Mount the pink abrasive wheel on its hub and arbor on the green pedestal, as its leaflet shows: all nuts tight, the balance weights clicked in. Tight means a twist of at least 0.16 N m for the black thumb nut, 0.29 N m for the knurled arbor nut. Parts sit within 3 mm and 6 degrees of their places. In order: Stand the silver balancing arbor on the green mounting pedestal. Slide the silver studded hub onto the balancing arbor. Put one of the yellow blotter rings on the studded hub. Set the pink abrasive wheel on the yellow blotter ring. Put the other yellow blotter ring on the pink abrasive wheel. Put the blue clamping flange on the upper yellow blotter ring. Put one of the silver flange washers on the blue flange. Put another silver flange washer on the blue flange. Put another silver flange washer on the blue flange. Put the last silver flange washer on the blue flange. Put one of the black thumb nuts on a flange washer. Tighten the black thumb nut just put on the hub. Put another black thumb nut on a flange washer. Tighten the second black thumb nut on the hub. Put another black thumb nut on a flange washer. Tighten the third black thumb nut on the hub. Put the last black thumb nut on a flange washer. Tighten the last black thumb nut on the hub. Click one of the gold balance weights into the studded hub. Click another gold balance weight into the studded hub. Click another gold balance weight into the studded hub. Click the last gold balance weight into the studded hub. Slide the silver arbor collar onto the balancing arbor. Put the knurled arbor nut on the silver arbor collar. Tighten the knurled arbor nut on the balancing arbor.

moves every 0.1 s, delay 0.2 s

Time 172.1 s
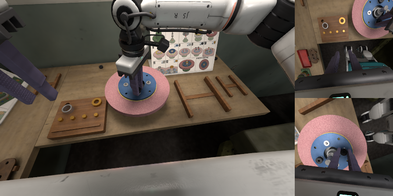C554 R491588320500600499463499407026e565520307 L443550283500600499598500522035e378507254 E495554

R500500499500557500500e500491498
R501500499500557500500
R501500499500557499500
R501500499500557499500e498490497
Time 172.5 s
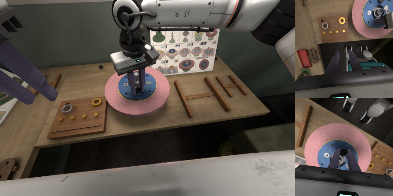C554 R491588320500600499407499463026e565517306 L443550283500600499598500522035e378507254 E495554

R501500499500557500500
R501500499500558499500
R501499499500558499500
R501499499500557500500e498488496
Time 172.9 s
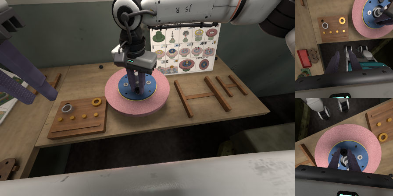C554 R491588320499600500412500548026e565513305 L443550283500600499598500522035e378507254 E495554

R501500499500557500500
R501500499499557499500
R501500499499557499500e496487495
R501500499500557499500
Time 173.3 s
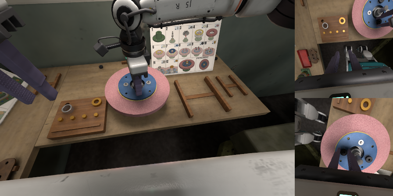C554 R491588320500600500482500598026e564509304 L443550283500600499598500522035e378507254 E495554

R501500499500557499500
R501500499500557500500
R501500499500558499500
R501500499499558499500e493484492
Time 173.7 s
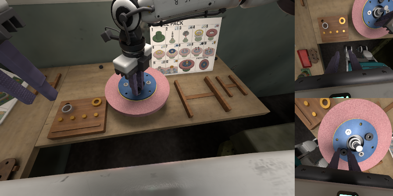C554 R491588320500600500565500576026e562504301 L443550283500600499598500522035e378507254 E495554

R501500499500557500500
R501500499500557499500
R501500498500557499500
R501500498500557499500
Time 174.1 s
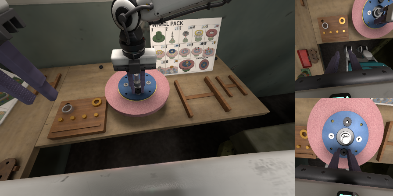C554 R491589320500600500600500498026e559498298 L443550283500600499598500522035e378507254 E495554

R501500499499557499500
R501500499499557499500
R501499499500553499510e486485487
R501499499500533499509
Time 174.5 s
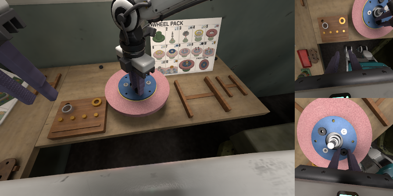C554 R491589320500600500561500421026e556492294 L443550283500600499598500522035e378507254 E495554

hold
hold
hold
R499500500500500500500
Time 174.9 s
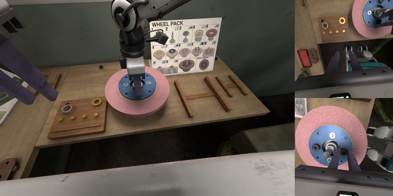C554 R491589320500600500515500401034e552487291 L443550283500600499598500522035e378507254 E495554

R499501500500496500500
R500501500499475500500
R500500500499454500500
R500500500500445500500
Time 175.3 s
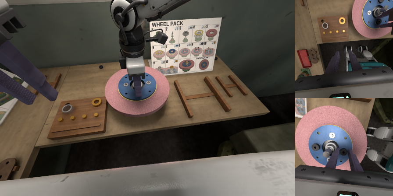C554 R491589320500600500517500401035e552488291 L443550283500600499598500522035e378507254 E495554

R500500500500443501500
R500500500500443501500
R500500501500443500500
R500500500500442500500e506512507
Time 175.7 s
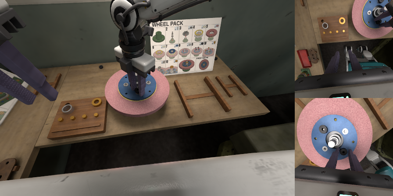C554 R491589319500600499582499443035e557494296 L443550283500600499598500522035e378507254 E495554

R500500500500443501500
R500500500500443501500
R500500500500443500500
R500500500500443500500
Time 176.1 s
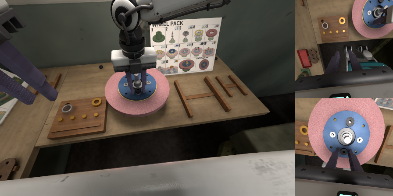C554 R491588320500600499596500527035e561500300 L443550283500600499598500522035e378507254 E495554

R500500500500443500500e504510504
R500501500500443500500
R500500500500443500500
R500500500500443501500
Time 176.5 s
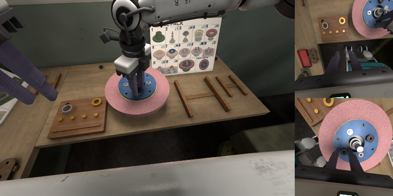C554 R491588320500600500539500592035e563506302 L443550283500600499598500522035e378507254 E495554

R500500500500443500500
R500500500500443500500e501508503
R500501500499443500500
R500500500500443500500
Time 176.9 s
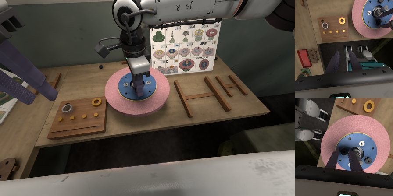C554 R491588320500600500454500589035e564511304 L443550283500600499598500522035e378507254 E495554

R500500500500443500500
R500500500500442500500
R500500500500442500500e501505501
R500500500500443500500
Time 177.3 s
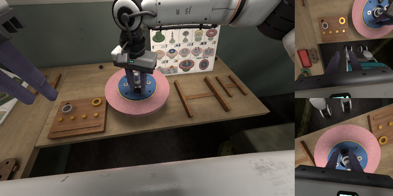C554 R491588320500600500402500521035e565516306 L443550283500600499598500522035e378507254 E495554

R500500500500443500500
R500500500500443500500
R500500500500447500465
R500501499500467500500
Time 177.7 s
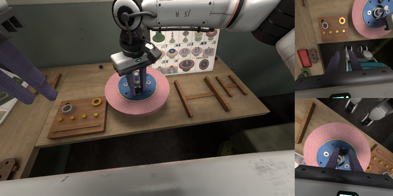C554 R491588320500600499422499437035e565519307 L443550283500600499598500522035e378507254 E495554

R500500500
hold
hold
R500500499500500500500
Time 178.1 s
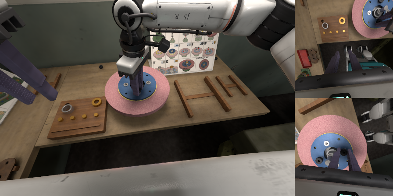C554 R491588320500600499463499407026e565521307 L443550283500600499598500522035e378507254 E495554

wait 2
R500500499500525500504e499494499
R500500499500549500500
R500500500500556500500
R500500500500557500500
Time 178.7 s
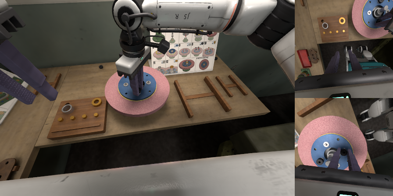C554 R491588320500600500449500414026e565520307 L443550283500600499598500522035e378507254 E495554

R500500500500557499500e497491498
R500500500500557499500
R501500500500558500500
R501500500500558500500e499490497
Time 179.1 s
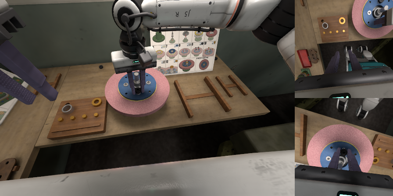C554 R491589320500600500401500484026e565517306 L443550283500600499598500522035e378507254 E495554

R501500500500557499500
R501500500500557499500
R502500500500557500500
R502500500500557500500e498487496
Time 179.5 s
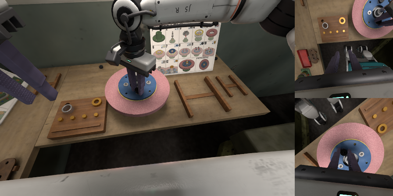C554 R491588320500600500425500566026e564513305 L443550283500600499598500522035e378507254 E495554

R502500500499558499500
R502500499499558499500
R502500499500557499500
R502500499500557499500
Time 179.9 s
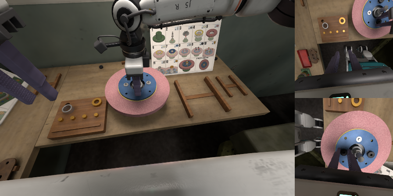C554 R491589320499600500504500600027e563508303 L443550283500600499598500522035e378507254 E495554

R502500498499557499500e495485493
R502500498499557499500
R502500498500557499500
R501500498499557499500
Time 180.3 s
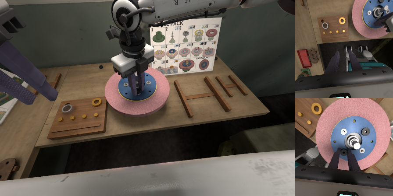C554 R491589320500600500580500560026e562503301 L443550283500600499598500522035e378507254 E495554

R501500498499557499500
R501500498500557499500
R501500498500557499500e490483489
R500500498499557499500
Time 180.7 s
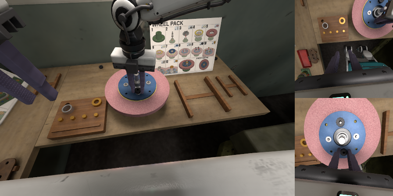C554 R491589320500600500597500476026e559497298 L443550283500600499598500522035e378507254 E495554

R500500498499557499500
R500500498500553499510
R500500498500533499508
hold
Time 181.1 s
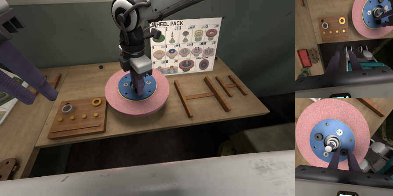C554 R491589320500600500543500410026e554491294 L443550283500600499598500522035e378507254 E495554

R500500499499501500500
hold
hold
R500500500500496500500
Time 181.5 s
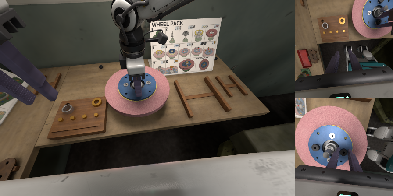C554 R491589320500600499515499401034e553488292 L443550283500600499598500522035e378507254 E495554

R500500500500477500500
R500500500500457500500
R500500501500449500500
R500500500500448500500
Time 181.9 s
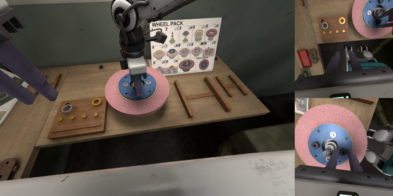C554 R491589319500600499530499405034e554490293 L443550283500600499598500522035e378507254 E495554

R500500500500448500500
R500500500500448501500
R500500500500447501500e507511506
R500500500500447500500
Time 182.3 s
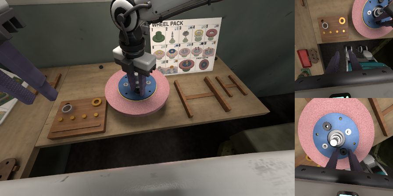C554 R491589320501600499589499455034e558496297 L443550283500600499598500522035e378507254 E495554

R500500500500448500500
R500500500500448500500
R500500500500448500500
R500500500500448500500
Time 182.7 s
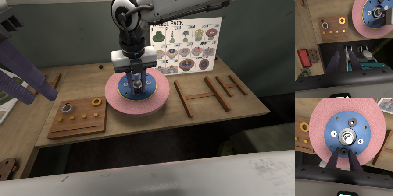C554 R491588320500600500594500534034e561501300 L443549283500600499598500522035e378507254 E495554

R500500500500447500500e504509504
R500501500499447501500
R500500500499448500500
R500500500500448500500
